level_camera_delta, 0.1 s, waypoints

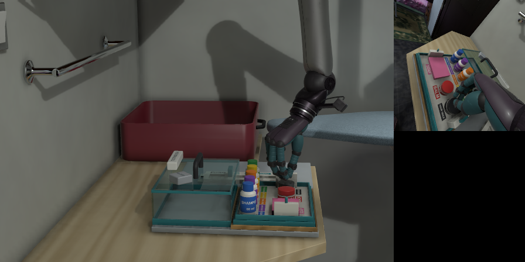R 206 458 1505, 0 100 0, -85 0 -53, 1, tips 15 39 124, 23 55 125, 6 55 125, -10 40 66, -22 39 59. Base. Camera 541, 0 23 97, 100 2 0

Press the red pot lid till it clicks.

R497498472500500500499t500500500i500499500m500502500r500500500l500500500 B499501500
